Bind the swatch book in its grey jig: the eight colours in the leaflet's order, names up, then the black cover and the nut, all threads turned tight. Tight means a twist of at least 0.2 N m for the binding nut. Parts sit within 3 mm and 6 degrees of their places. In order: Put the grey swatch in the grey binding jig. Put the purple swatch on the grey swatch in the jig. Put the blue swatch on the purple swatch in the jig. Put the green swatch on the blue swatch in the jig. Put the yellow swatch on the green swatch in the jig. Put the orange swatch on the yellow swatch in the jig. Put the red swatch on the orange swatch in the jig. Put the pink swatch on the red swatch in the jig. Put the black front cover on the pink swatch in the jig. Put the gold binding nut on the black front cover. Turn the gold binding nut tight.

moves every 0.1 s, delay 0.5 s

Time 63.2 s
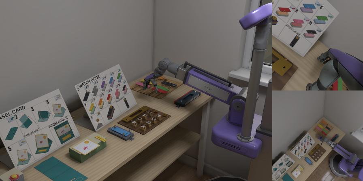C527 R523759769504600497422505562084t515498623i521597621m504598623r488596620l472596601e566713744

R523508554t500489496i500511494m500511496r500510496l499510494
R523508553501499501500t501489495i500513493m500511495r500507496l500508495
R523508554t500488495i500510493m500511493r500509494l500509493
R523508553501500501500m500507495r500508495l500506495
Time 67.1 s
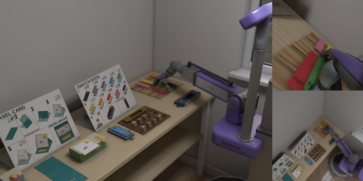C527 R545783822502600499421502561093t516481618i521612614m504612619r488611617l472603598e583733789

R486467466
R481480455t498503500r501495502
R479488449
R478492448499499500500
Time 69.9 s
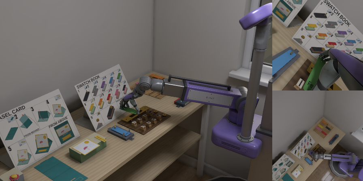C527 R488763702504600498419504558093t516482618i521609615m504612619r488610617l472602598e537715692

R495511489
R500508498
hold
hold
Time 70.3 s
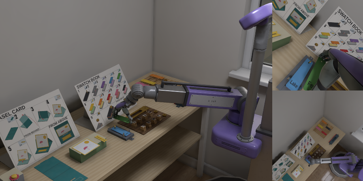C527 R478765684504600498418505558093t516482618i521609615m504612619r488610617l472603598e526717675

R501499500
Rt498502500i501500500m500495501
R501500501499500501500
R501503501497500504500
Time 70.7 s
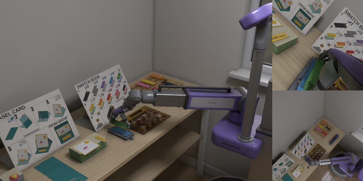C527 R475770677504600497418505558093t516482618i521609615m504612619r488610617l472602598e523721670

R501506502495500507500i499498501m500496501
R501507501
R501507501
R501506500
R501506500i501500500
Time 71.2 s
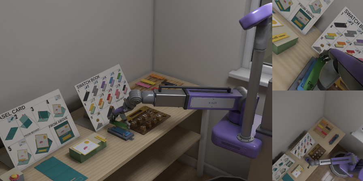C527 R475770677503600496418504557093t516482618i522610615m504612619r488610617l472603598e523722670

R501505500
R501505501
R501504501r500495502
R501503500499500500500
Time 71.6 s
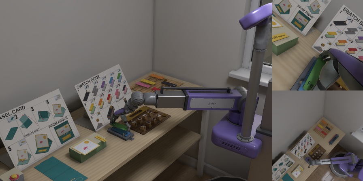C527 R475774677497600492418502557093t516482618i521608616m504612619r488610617l472602598e526725672

R501503500
hold
hold
R501502500
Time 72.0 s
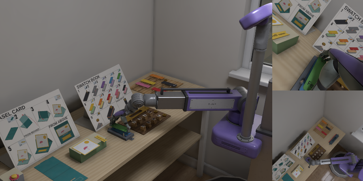C527 R475776677497600493418502557093t516482618i522609615m504612619r488611617l472602598e526727672

R501502499
hold
R501499500t497501500r501493502
R501500501
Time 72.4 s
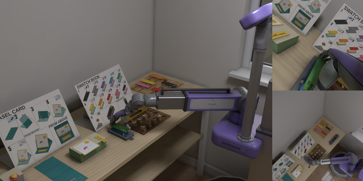C527 R475776677496600493418501557093t516482618i522609615m504613619r487612616l472602598e527727672

R501502501i499499500m501496501r501495502
R501503501r501497501
hold
R501500500
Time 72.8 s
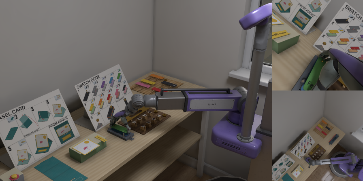C527 R475777677497600492418502557093t516482618i522609615m504613619r487611617l472602598e527728672

R501500500
hold
hold
hold
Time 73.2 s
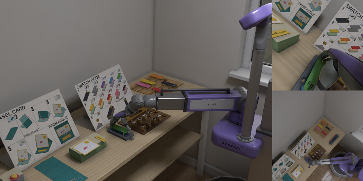C527 R475778677497600492418502557093t516482618i521608615m504612619r488611616l472602598e527729672

hold
hold
R501499501
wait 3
R502501501500500503500
R502503501500500505500
R502504500499500506500
R502503500499500506500t500501501m500497501r500497501
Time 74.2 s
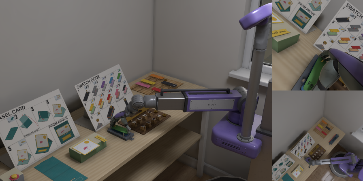C527 R475778677497600492418502557093t515482618i521608615m504613619r488611616l472602598e527729672

R502502501499500504500t500501500m500499500r500499500
Rt500500499m500501500r500501500
Rt498500499i500501499m500501499r500501500l500501499
Rt499499499i500502499m500501499r500501499
Rt500499499i500502499m500501499r500501499l500502499
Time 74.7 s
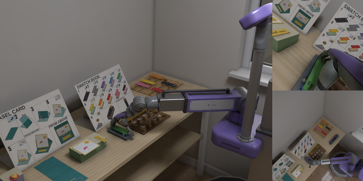C527 R475779677492599492418498557093t515482618i521608615m504613619r488611616l472602598e529731672

Rt500497499i500504498m500503498r500503498l500503498
Rt499494498i500506496m500505496r500506496l500505496
Rt499495499i500506497l501505496
Rt500497499l500508494
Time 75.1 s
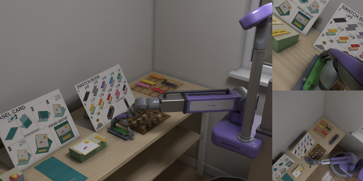C527 R475780677488599491418496557093t516481617i521608615m504614619r488613616l472603598e531733673

Rr500501499
hold
hold
R500490500t499500500
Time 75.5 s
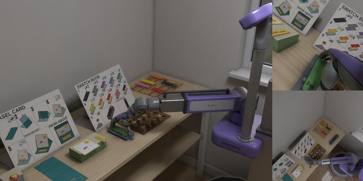C527 R475780677488599491418496557093t515478616i521613612m504617616r488616613l472606595e531733673

R501480502i500501499
R507468509
R514462519
R522470532
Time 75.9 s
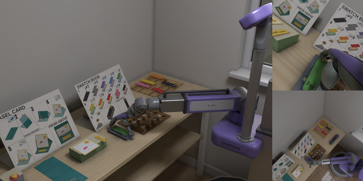C527 R475780677488599491418496557093t516476615i521617611m504620614r488619611l472614589e531733673

R529483543501500500500
R531492547501500499500
R531493549
R530494550501500499500
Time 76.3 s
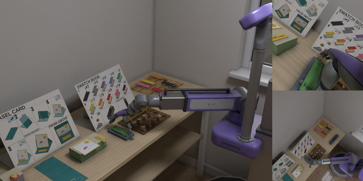C527 R476773678488599491418496557093t515476615i521618610m504620614r488619611l472614589e532727674

R529494550501500499500
R527495551502500498500
R526495552502501498500
R525496552502501498500
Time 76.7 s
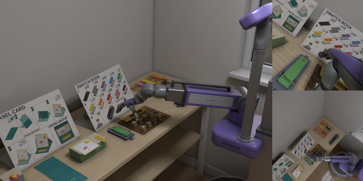C527 R485765691488599491418495557093t515476615i521618610m504620614r488619611l472614589e542720686

R524496553502500498500
R522497554502500498500
R520497554502500498500
R518497554502500498500
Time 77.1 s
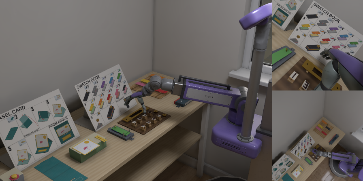C527 R499763714490599492418496557093t515476615i521618610m504620614r488619611l472614589e553719702

R517498555502500498500
R516499555502500497500
R515499555
R513499556502501498500
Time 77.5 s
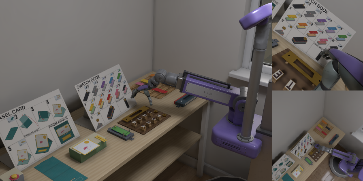C527 R508761735493600494418497557093t515476615i521618610m504620614r488619611l472614589e561717718

R512500557503501498500
R510501557503500498500
R509502557502500498500
R507502557502500498500
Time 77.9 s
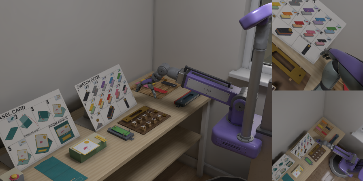C527 R516761758496600496417499556093t515476615i521618610m504620614r488619611l472614589e565716736

R505502557502500498500
R504503557502500498500
R502503557
R501504557502500499500
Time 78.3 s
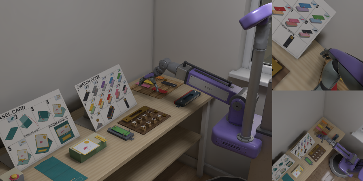C527 R521761781499600498418500557093t515476615i521618610m504620614r488619611l472614589e566716754

R500504557502500499500
R498505557502500499500
R497505557502501499500
R496508556
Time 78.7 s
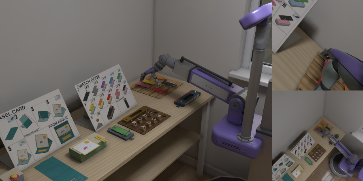C527 R523762804502600500417501556093t515476615i521618610m504620614r488619611l472614589e565716774

R496512552
R496521537501500500500
R498527522
R500523508
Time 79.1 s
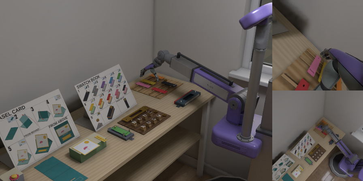C527 R523765827503600501417502556093t515476615i521618610m504620614r488619611l472614589e563717796

R501515501501500500500
R501507499
hold
hold
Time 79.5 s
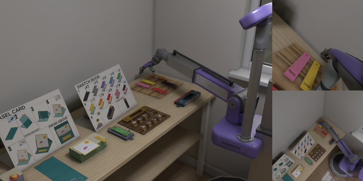C527 R521770848504600502418503557093t515476615i521618610m504620614r488619611l472614589e559722814

hold
hold
hold
R501498498
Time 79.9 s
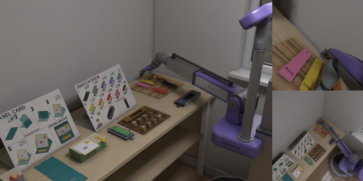C527 R521778850505600503418502556093t515476615i521618610m504620614r488619611l472614589e559728816

hold
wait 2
R500504499
R499509498
R499512498
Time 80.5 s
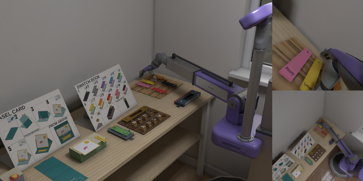C527 R521778850505600503418502557093t515476615i521618610m504620614r488619611l472614589e559728816

R500512499
R501508499
hold
hold
Rt500502500i500499501m500498501r500498501l500498502
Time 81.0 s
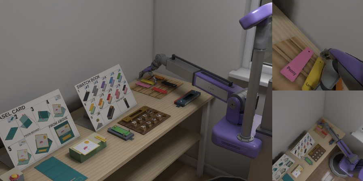C527 R521780850505600503418502557093t515476615i521618610m504620614r488619611l472614589e559730815

Rt500506502i500496504m500495504r500495503l500495504
Ri500495503l500495504
Rt501505502i500494504m500495503r500496503l500495504
Rt501502501i500497501m500494503r500497502l500495504
R501499500t501498499i500499500m500494503r500497502l500495504
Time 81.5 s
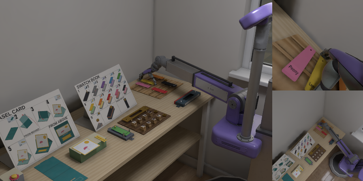C527 R521783849505600503418502557093t515476615i521618610m504620614r488619611l472614589e559733815

Rt500499500i500497501m500499500r500496503
Rt500505502i500495503r500495503
Rt499507502i500496502
Rt499506502i500496502m500499500r500497501
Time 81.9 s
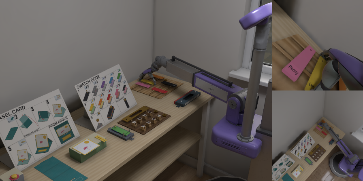C527 R521783849505600503418502557093t514480617i521614613m504614618r488614614l472607594e559733815

Rm500498501
Rt498504501i500495502
Rr500497501
hold
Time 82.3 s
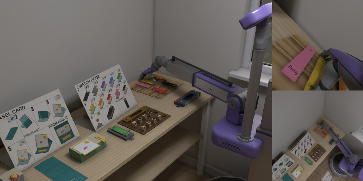C527 R521783850504600503417502556093t515480617i521613614m504613618r488611617l472603597e559733815

R500495500
R500486500
R501472498
R502457494
R503456482
R504466465t497503501r501498501
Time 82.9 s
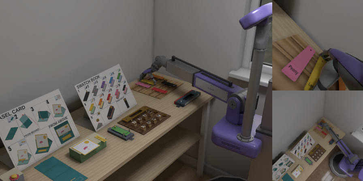C527 R521783850504600503418502557093t515481618i521613614m504613619r488611616l472603597e559733815

R505480451
R506488444
R505492442499500499500
R504494442t500504501r500496501
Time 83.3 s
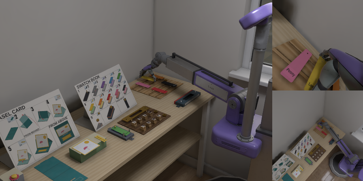C527 R521773849505600503418502557093t515481618i521613614m504613619r487611616l472603597e559724814

R502495443
R501495443
R499495443499500499500r500499500
R497495443
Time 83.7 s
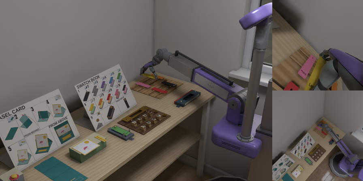C527 R522763831504600504418502557093t514481618i521613614m504613619r488612616l472603597e561716798

R496496443498500499500
R495497443r500500501
R493497443
R491497444499500500500r500498501
